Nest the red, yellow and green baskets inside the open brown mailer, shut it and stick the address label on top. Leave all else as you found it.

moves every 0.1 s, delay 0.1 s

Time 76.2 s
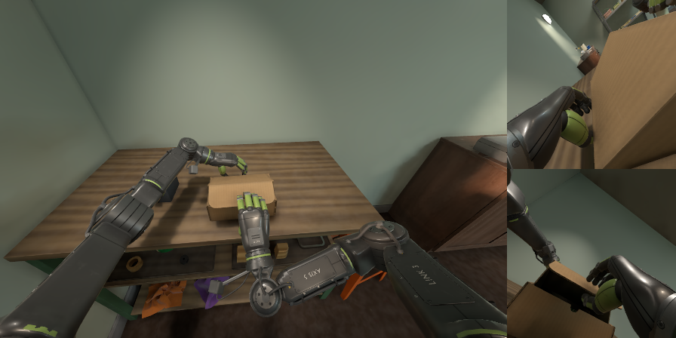C538 R492595329480527594497404527024t515527624i521566625m504567625r487565622l473567609e575592294 L483612378534594509407535487041t516481625i521425626m504425625r488424621l473422610e428578302 E500537

R499475506505500501500t500503500i500496500m500496500r500495500l500495500
R500474508505500500500t500503500i500496500m500496500r500495500l500495500e501485507
R500475510505500500500t500503500i500495500m500496500r500495500l500495500
R499478510504500501500t500504500i500495500m500496500r500495500l500495500
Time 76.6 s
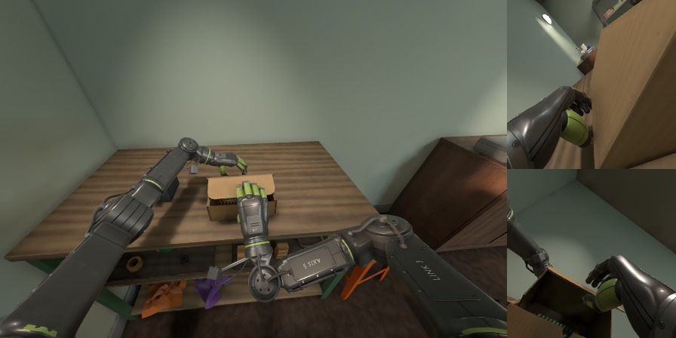C538 R491584333480519596498402519016t515530624i521561625m504561625r487558622l473561609e576586297 L483612378534594509407535487041t516481625i521425626m504425625r488424621l473422610e428578302 E500537

R499483510504500501500i500495500m500496500r500495500l500495500
R499487508505500501500t500504500i500495500m500496500r500495500l500495500
R500492505505500500500t500502500i500495500m500496500l500496500
R500497502505500500500t500499500i500495500m500496500
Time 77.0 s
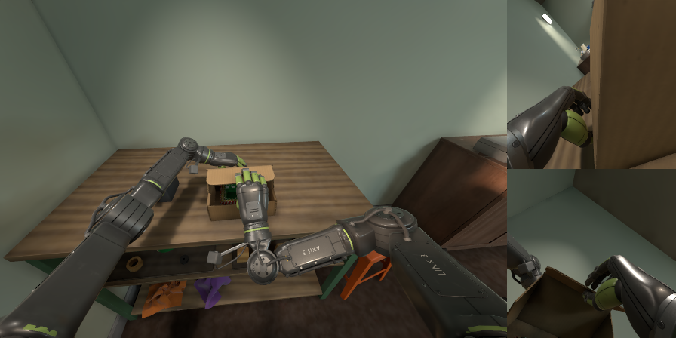C538 R491577337480512597499401512007t515534624i521555626m504556625r487552622l473555609e576584298 L483612378534594509407535487041t516481625i521425626m504425625r488424621l473422610e428578302 E500537

R501506501504500501500m500496500
R501513500502500501500t500501500m500498500e498504499
R500516502501500500500t501513497i499494498m500498499
R500515504t502525491i499488494m500496497r501496498l500497500
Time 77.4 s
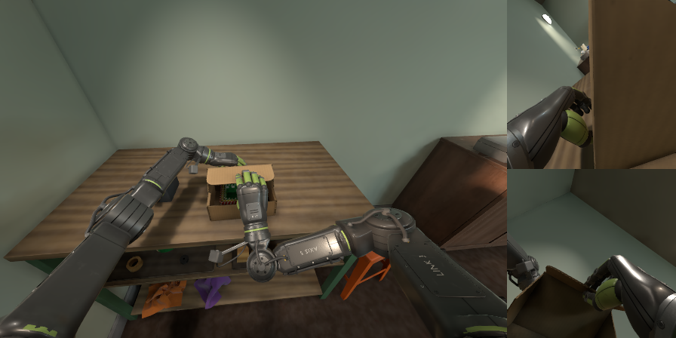C538 R491580338479508598499400508004t515533624i521552626m504553625r487551622l473553609e575585298 L483612378534594509407535487041t516481625i521425626m504425625r488424621l473422610e428578302 E500537

R500510503t503531486i498483492m501494496r501495498
Ri498483491m501492496
Ri497482492m501491496r501494497l500498500 Lt500501500
hold
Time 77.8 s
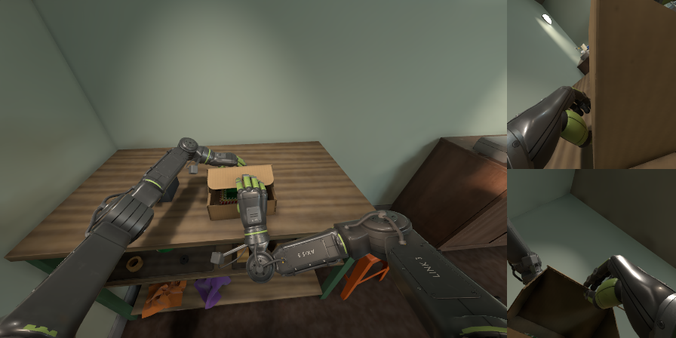C538 R491583339480506598499400506000t516537624i522551625m505553624r487552622l473550609e574587298 L483612379534594509407535487041t515481625i521425626m504425625r488424621l473422610e428578302 E500537

R500503501t502522491i498486494m500493497r501495498
R501505501t501508498i499495498m500498499r500498499l500501500
R502509502t500499500i500501500m500501500r500501500l500502500
R502511504t500497500i499504500m500503500r500503500l500504500 Li501500500
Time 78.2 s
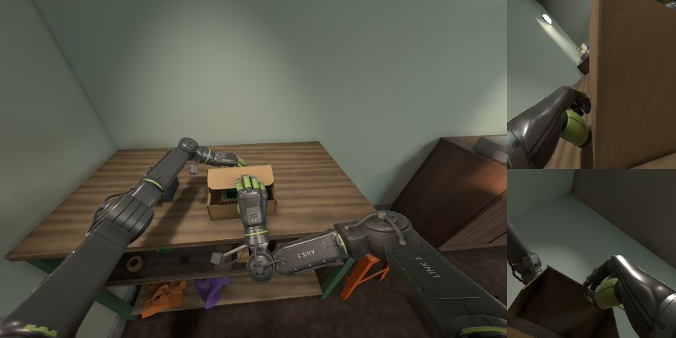C538 R491584339479505598499400505002t516536624i523552626m505554625r487553622l473549609e575587297 L483612379534594509407535487042t515482625i520425626m504425625r488424621l473422610e429578302 E500537

R501511505t500496499i500505500m500505500r500504500l500505500 Li501500499
R501510504497501500500t500488499i500517499m500515500r499518499l500518500
R500509503495500500500t499487499i499517499m499515500r499521500l499517500
R500508502493500499500t499490500i498518498m499514500r501514499l500512500
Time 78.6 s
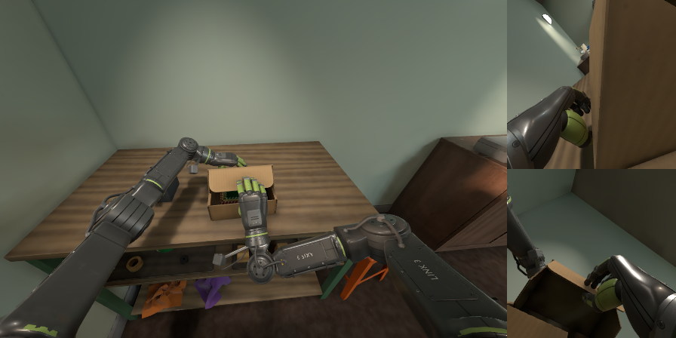C538 R491588341480507598499400507016t516529624i523559626m505561625r487559622l473556610e575589296 L483612379534594509407535487041t515482625i521426625m504425625r488424621l473422610e429578302 E500537

R501507501490500499500t500499501i498506500m499508500r501503500l500508500e502497501
R501504502486500499500t500503501i499499500m499504500r501497500 Li501499501
R501502503483500498500m499501500r500497500
R501501502482500498500t500502500i500497500m499498501
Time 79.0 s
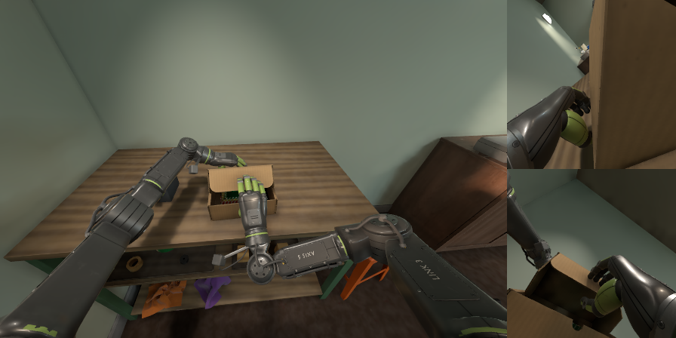C538 R491592341480522596498402522038t515521624i521573625m504576624r487573622l473571610e576588296 L483612379534594509407535487042t515482625i521425625m504425625r488424621l473422610e429578302 E500537

R501502500481500498500m499496501
R501502499481500498500m500494501e504491503
R501501500481500498500m500494501
R501499501481500497500m500496501
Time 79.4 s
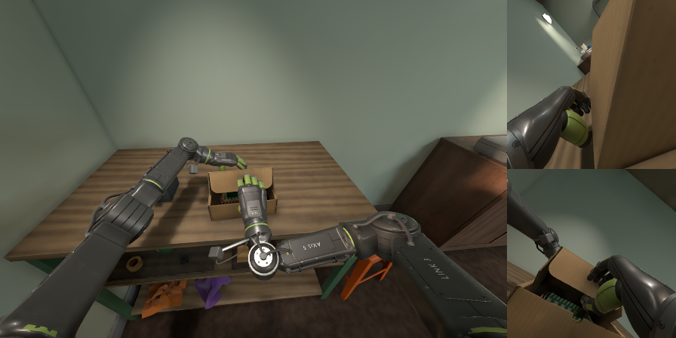C538 R491594341481550584495414550033t515523625i521570625m503572625r487571622l473572610e578585297 L483612379534594509407535487042t515482625i521424626m504425625r488424621l473422610e428578302 E500537

R501497500482500498500m500498501
R501498499489500499500 Li501501500
hold
Ri501500501m501500500
